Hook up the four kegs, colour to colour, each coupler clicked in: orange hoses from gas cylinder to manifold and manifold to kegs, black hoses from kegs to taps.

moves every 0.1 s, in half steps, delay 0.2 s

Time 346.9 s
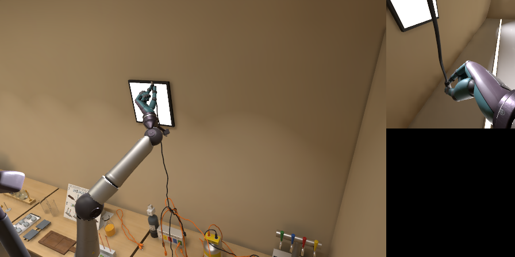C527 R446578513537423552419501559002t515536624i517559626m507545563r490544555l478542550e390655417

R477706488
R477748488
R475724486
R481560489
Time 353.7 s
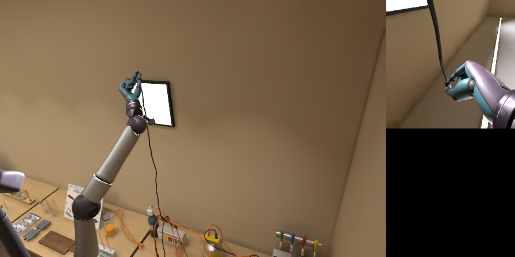C527 R433559508537422551419501559002t515536624i517559626m507545563r490544555l478542550e388654416

Rt505530487i506467484
hold
hold
hold
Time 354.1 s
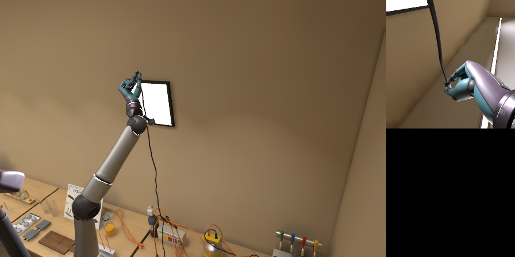C527 R433559508537422551419501559002t515535625i515559626m507545563r490544555l478542550e388654416

hold
hold
hold
hold
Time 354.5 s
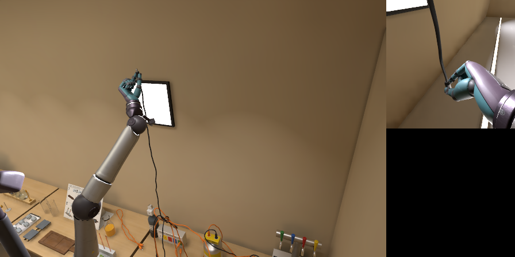C527 R433559508537422551419501559002t515535625i516559626m507545563r490544555l478542550e388654416

hold
hold
R496544496
R496590496
R494628496
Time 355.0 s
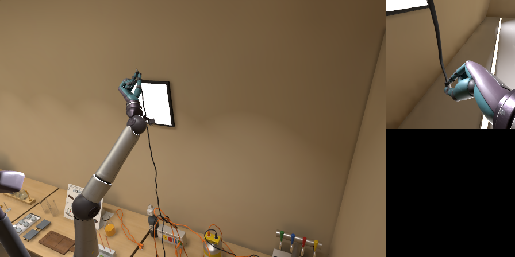C527 R433560508537422551419501559002t515535625i516559626m507545563r490544555l478542550e387654416

R494640494
R496644496
R500656496
R500698496t503531487
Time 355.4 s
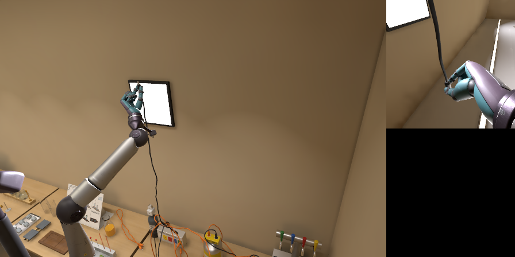C527 R432579508536422552419501559002t515535625i516559626m507545563r490544555l478542550e372652410

R498744494
R495720492
R496564494
R496386496
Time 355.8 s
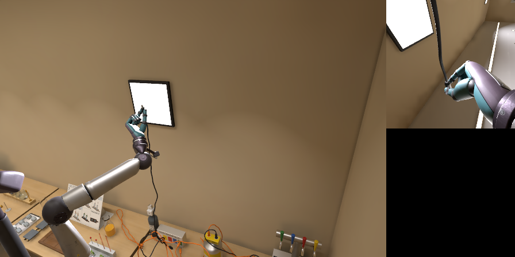C527 R432607508536422551419501559002t514535625i516559626m507545563r490544555l478542550e365652410

R498278498
R498274494
R499302492
R500328494
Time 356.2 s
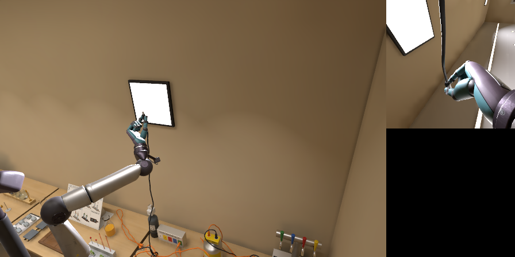C527 R431604508536422551419501559002t514535625i516559626m507545563r490544555l478542550e365652410

R498338496
R500348494e603514527
R501420492
R503514490
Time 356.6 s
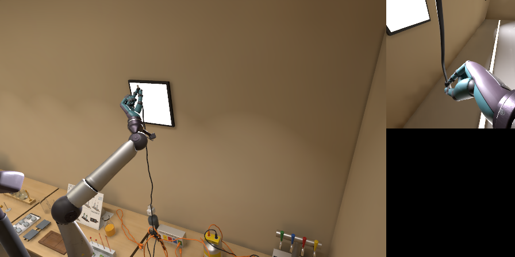C527 R431574508536423552419501559002t514535625i516559626m507545563r490544555l478542550e375652411

R501594492
R492632494
R494646494
R498660494
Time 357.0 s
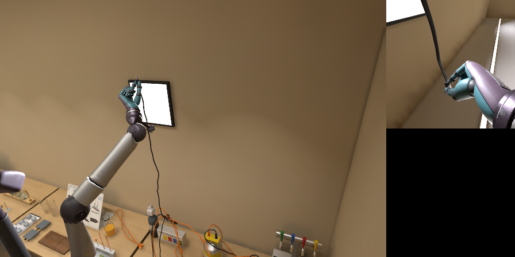C527 R431570508536423552419501559002t514535625i516559626m507545563r490544555l478542550e378652411

R500704496
R498752494
R494716494
R496552494
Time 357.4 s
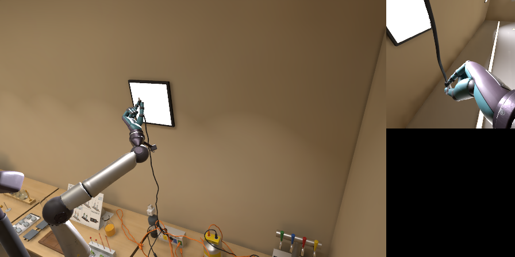C527 R430596508536422551419501559002t514535625i516559626m507545563r490544555l478542550e365652410

R496372498
R498274496
R498274494
R498304494
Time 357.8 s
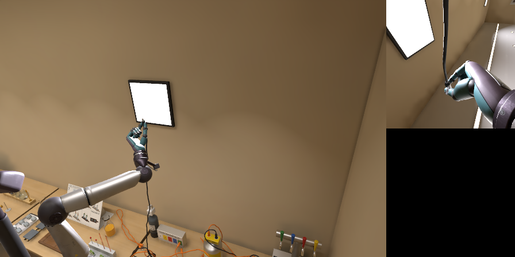C527 R430613507536422551419501559002t514535625i516559626m507545563r490544555l478542550e362652410

R498326494
R500334496e597508514
R500348494
R505390490
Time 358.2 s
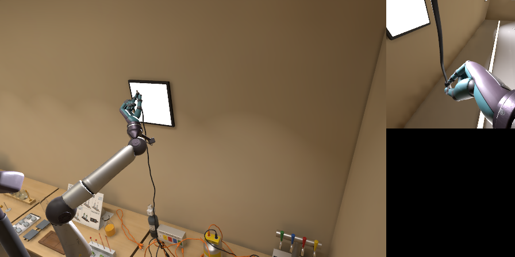C527 R429579508536423552419501559002t514535625i516559626m507545563r490544555l478542550e370652410

hold
hold
R498492494
hold
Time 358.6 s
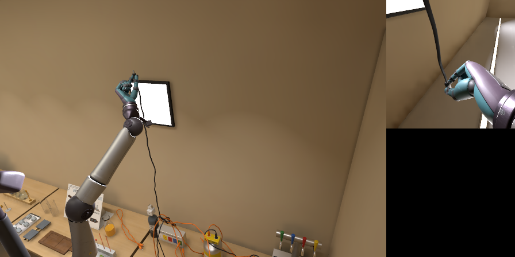C527 R430560507537423552419501559002t514535625i516559626m507545563r490544555l478542550e384653414

hold
hold
hold
hold
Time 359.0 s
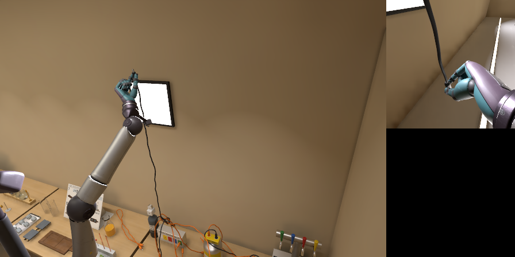C527 R430559507537422551419501559002t514535625i516559626m507545563r490544555l478542550e385654414

hold
hold
hold
hold
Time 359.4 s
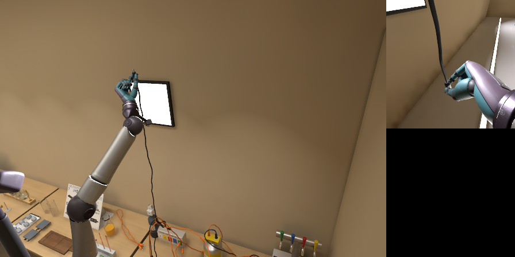C527 R430559507537422551419501559002t514534625i516559626m507545563r490544555l478542550e385654414

hold
hold
hold
Rt504532486i506469485
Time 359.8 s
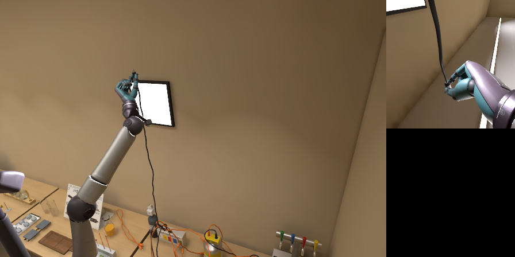C527 R430559507537422551419501559002t514534625i516558626m507545563r490544555l478542550e385654414

hold
hold
hold
hold
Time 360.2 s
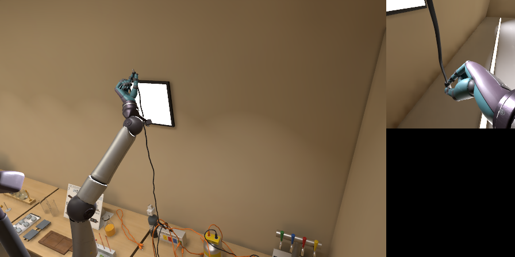C527 R430559507537422551419501559002t514535625i516559626m507545563r490544555l478542550e385654414

hold
hold
hold
hold
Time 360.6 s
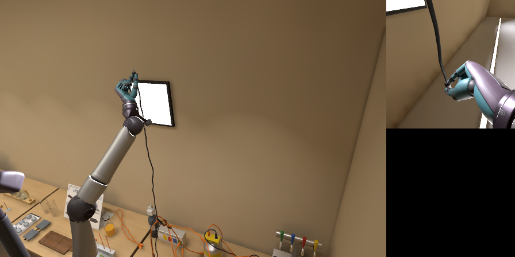C527 R430559507537422551419501559002t514535625i516559626m507545563r490544555l478542550e385654414

hold
hold
hold
hold
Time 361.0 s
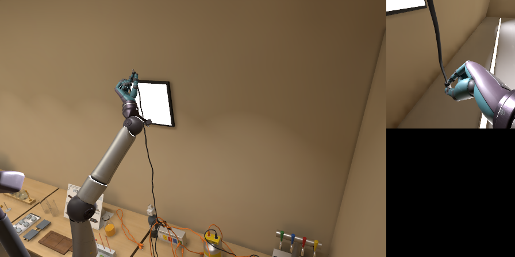C527 R430559507537422551419501559002t514535625i516559626m507545563r490544555l478542550e385654414

hold
hold
hold
hold
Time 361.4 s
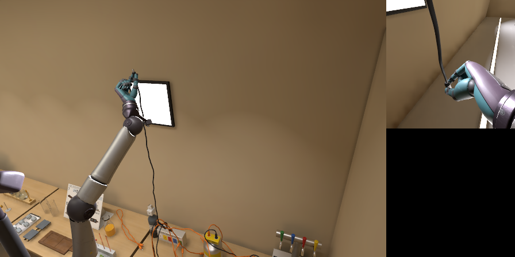C527 R430559507537422551419501559002t513535625i516559626m507545563r490544555l478542550e385654414

hold
hold
hold
hold
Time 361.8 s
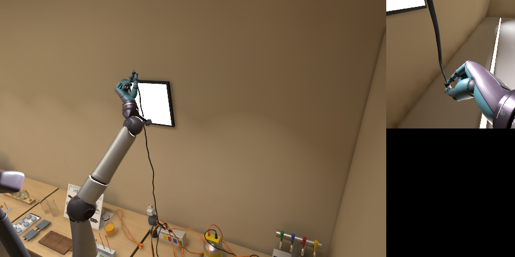C527 R430559507537422551419501559002t513535625i516559626m507545563r490544555l478542550e385654414

hold
Rt506532486
hold
hold
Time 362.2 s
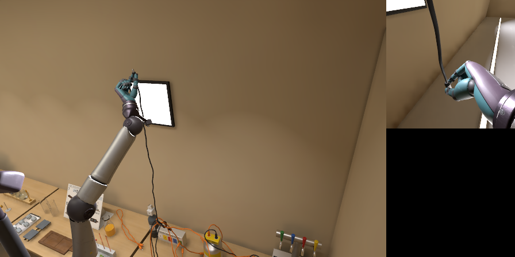C527 R430559507537422551419501559002t513535625i516559626m507545563r490544555l478542550e385654414

hold
hold
hold
hold
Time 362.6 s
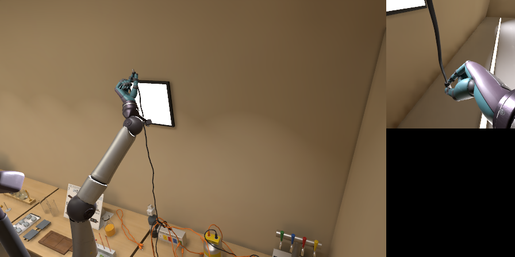C527 R430559507537422551419501559002t514535625i516559626m507545563r490544555l478542550e385654414

hold
hold
hold
hold
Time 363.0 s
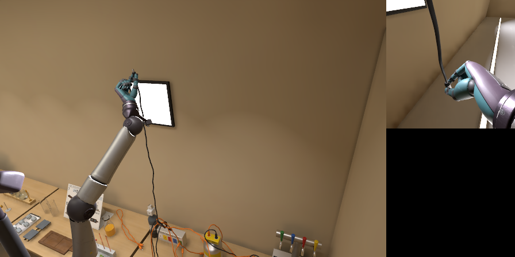C527 R430559507537422551419501559002t514535625i516559626m507545563r490544555l478542550e385654414

hold
hold
hold
hold
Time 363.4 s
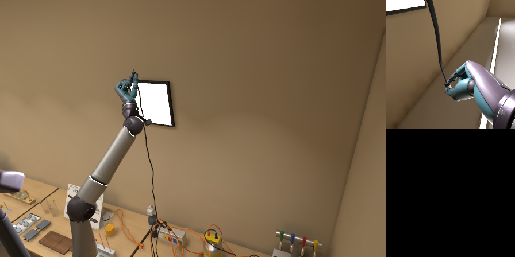C527 R430559507537422551419501559002t514535625i516559626m507545563r490544555l478542550e385654414

hold
hold
hold
hold
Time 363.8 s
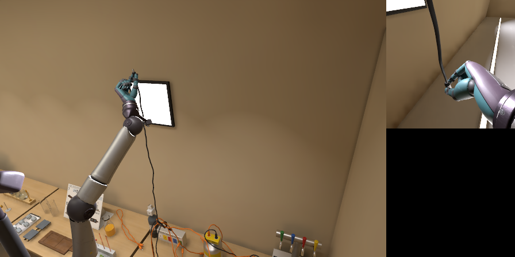C527 R430559507537422551419501559002t514535625i516559626m507545563r490544555l478542550e385654414

Rt507532485i506470485
hold
hold
hold
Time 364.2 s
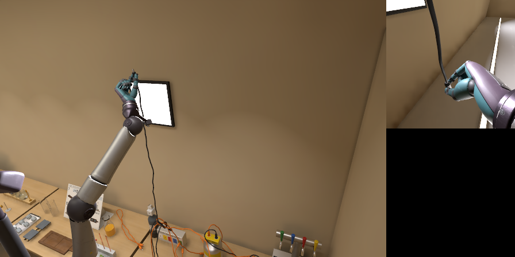C527 R430559507537422551419501559002t514535625i516559626m507545563r490544555l478542550e385654414

hold
hold
Rt502531486i506469485
hold
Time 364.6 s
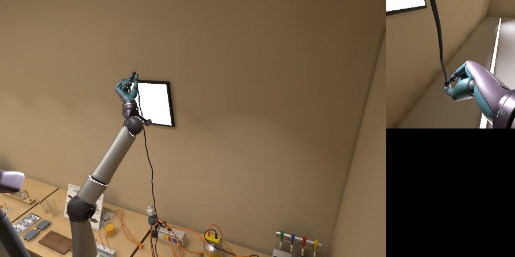C527 R430559507537422551419501559002t517535625i515559626m507545563r490544555l478542550e385654414

hold
hold
hold
hold
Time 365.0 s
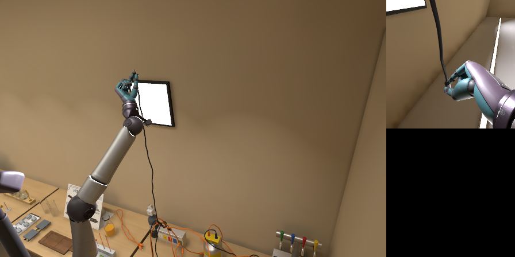C527 R430559507537422551419501559002t516535625i516559626m507545563r490544555l478542550e385654414

hold
hold
hold
hold
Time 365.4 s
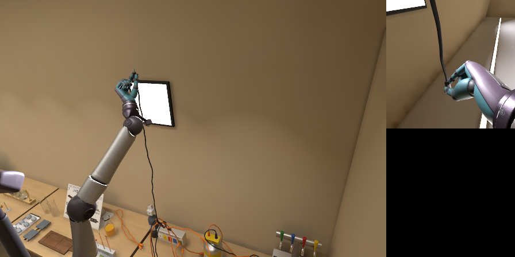C527 R430559507537422551419501559002t516535625i516559626m507545563r490544555l478542550e385654414

hold
hold
hold
hold
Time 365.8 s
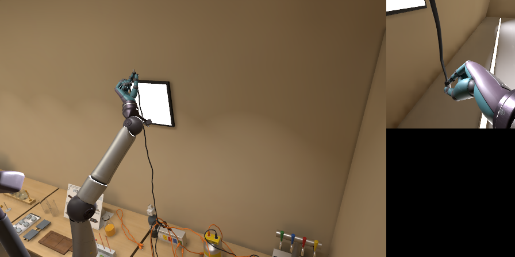C527 R430559507537422551419501559002t516535625i516559626m507545563r490544555l478542550e385654414

Rt501531486i506468484
hold
hold
hold
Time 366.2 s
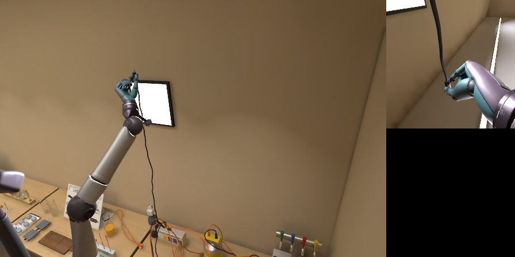C527 R430559507537422551419501559002t516535625i516559626m507545563r490544555l478542550e385654414

hold
hold
hold
hold
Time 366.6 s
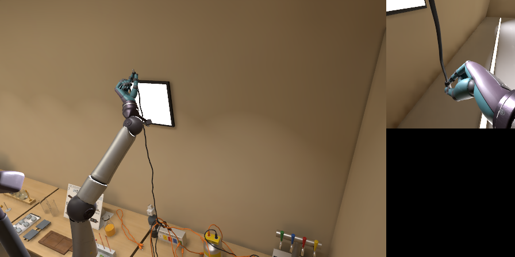C527 R430559507537422551419501559002t514535625i516559626m507545563r490544555l478542550e385654414

hold
hold
hold
hold
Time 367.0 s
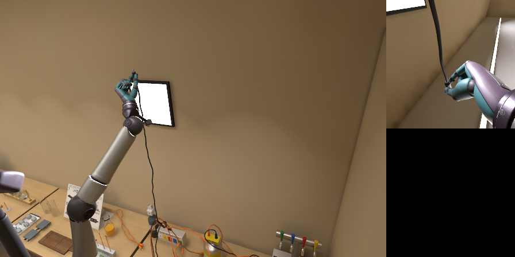C527 R430559507537422551419501559002t514535625i516559626m507545563r490544555l478542550e385654414

hold
hold
hold
R498546498
R498596498
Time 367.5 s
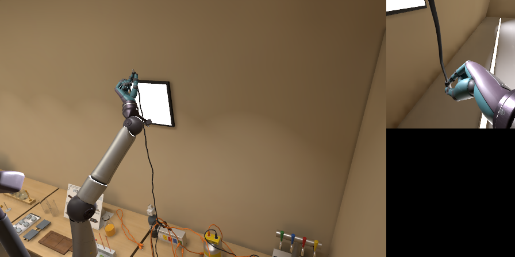C527 R430559507537422551419501559002t514535625i516559626m507545563r490544555l478542550e385654414

R498642498
R498680494
R500712494
R504746494
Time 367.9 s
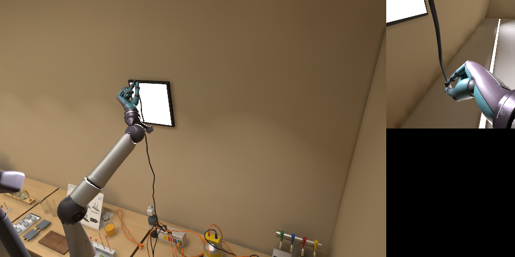C527 R429571508536423552419501558002t513535625i516559626m507545563r490544555l478542550e375652411

R506786494
R504808494
R502796494
R498746496
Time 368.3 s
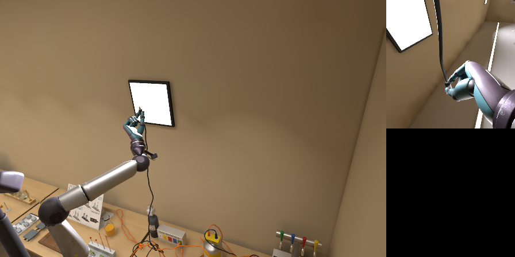C527 R430615507537422551419501559002t513536624i516559626m507545563r490544555l478542550e362652410

R496658498
R494580498
hold
R498468498t507530487i506469485
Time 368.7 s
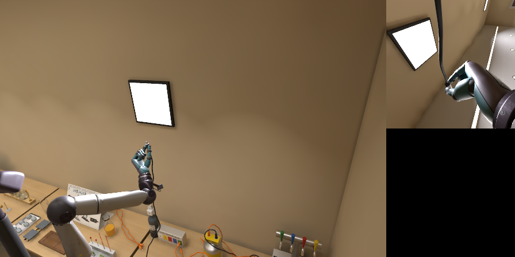C527 R430651507537422551420500559002t512536624i516559626m507545563r490544555l478542550e371652410

R500350500t506522491i504477490m500500499
R502232500t506515495i503483494
R496178496t505517494i503482493
R492180494t505522492i504480492
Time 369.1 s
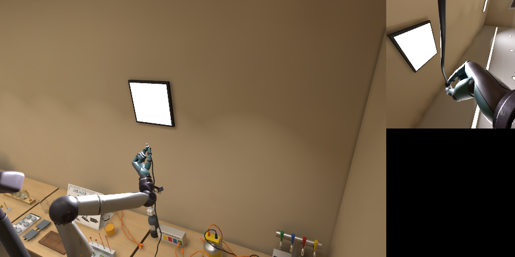C527 R430648507537422551419501559002t512535624i516559626m507545563r490544555l478542550e370652410

R493208492t504525491i504477490
R499244492t504527489i504474488
R501276492t505529488i504471487e594502510
R501312492t505532486i506469485m500500501
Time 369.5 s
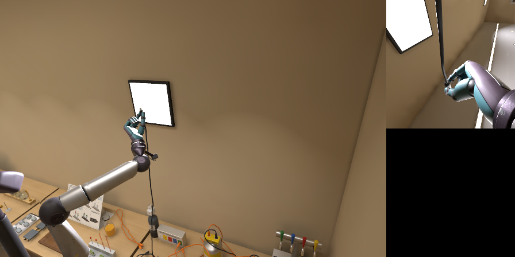C527 R429598508536423552419502559002t514535625i517559626m507545562r490544555l478542550e364652410

R503354488
R505400486
R505446490
hold
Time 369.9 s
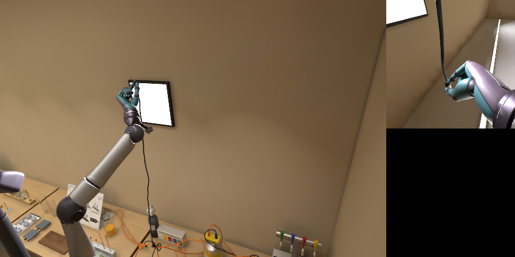C527 R429564508536423552419502559002t514535625i516559626m507545563r490544555l478542550e382653413

hold
hold
hold
hold
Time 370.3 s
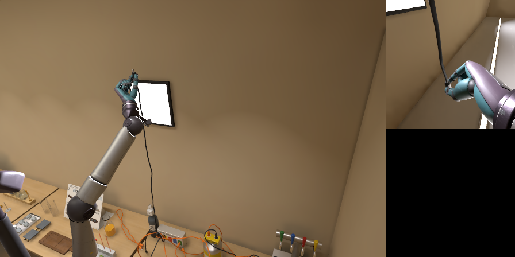C527 R430559507537423552419501559002t514535625i516559626m507545563r490544555l478542550e385654414

hold
hold
R502498496
hold
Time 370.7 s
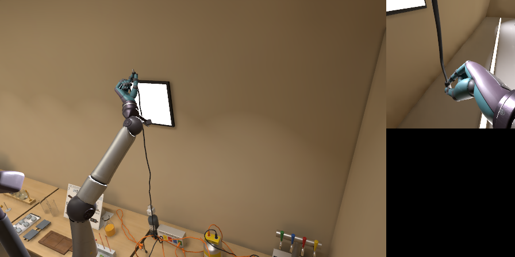C527 R430559507537422551419501559002t514535625i516559626m507545563r490544555l478542550e385654414

hold
hold
hold
hold
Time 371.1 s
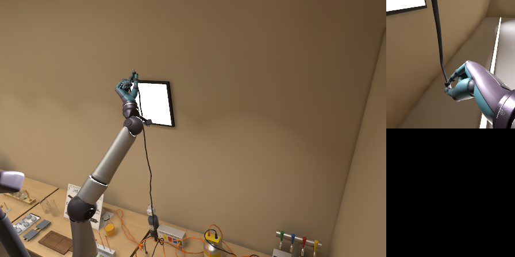C527 R430559507537422551419501559002t514535625i516559626m507545563r490544555l478542550e385654414

hold
hold
hold
hold
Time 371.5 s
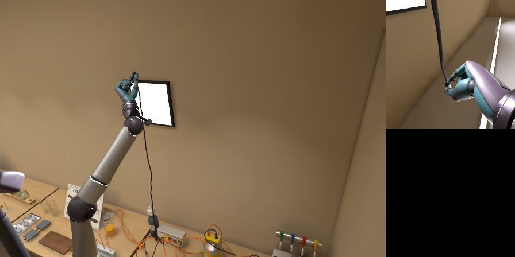C527 R430559507537422551419501559002t514535625i516559626m507545563r490544555l478542550e385654414

hold
hold
hold
Rt506532486
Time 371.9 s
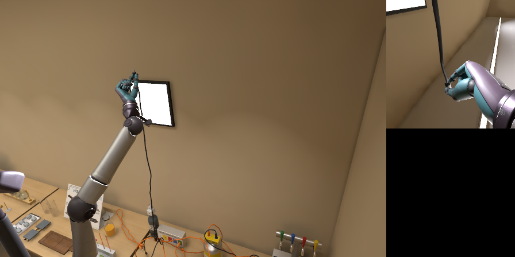C527 R430559507537422551419501559002t514535625i516559626m507545563r490544555l478542550e385654414

hold
hold
hold
hold
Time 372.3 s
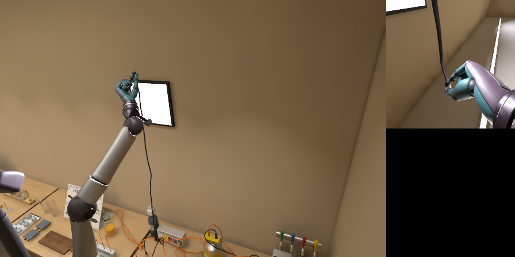C527 R430559507537422551419501559002t514535625i516559626m507545563r490544555l478542550e385654414

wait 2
R495494482502500498500
R490488467504502496500
R484478443506504494500
R477470424508504493500
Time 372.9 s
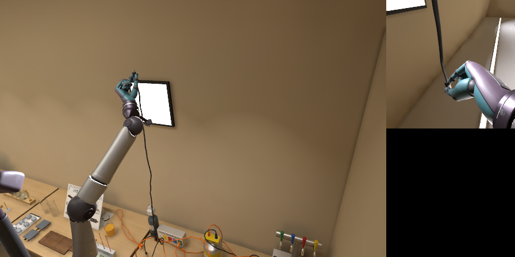C527 R430559506536422551419501559002t514535625i516559626m507545563r490544555l478542550e385654414

R470462404513504491500
R469458390515506491500
R471458392515506491500
R472464400515506491500
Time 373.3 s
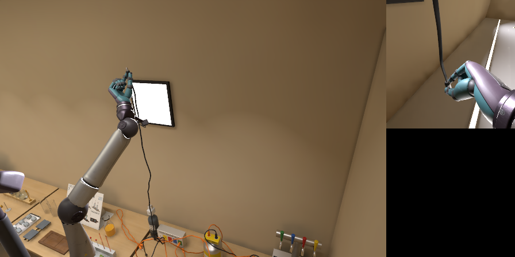C527 R426554494534418546421501561002t514535625i516559626m507545563r490544555l478542550e378652411

R477470420512504493500
R484476439510502495500
R490486463
hold
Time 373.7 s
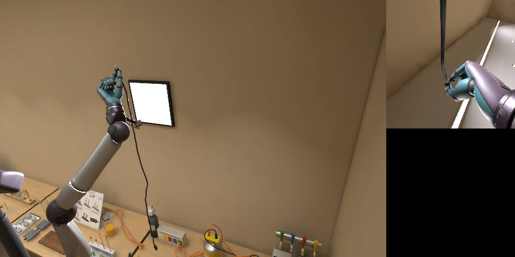C527 R421549479531414540422501563002t514535625i516559626m507545563r490544555l478542550e369652410

R501498492
hold
hold
R500498498
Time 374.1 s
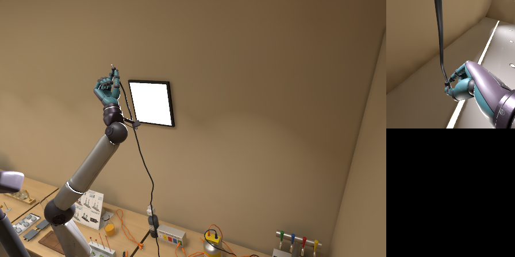C527 R421547475531413538422500563002t514535625i516559626m507545563r490544555l478542550e367652410

hold
hold
hold
hold
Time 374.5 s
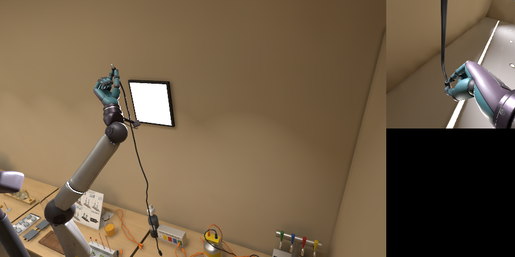C527 R421547475531413538422500563002t514535625i516559626m507545563r490544555l478542550e367652410

hold
hold
hold
hold
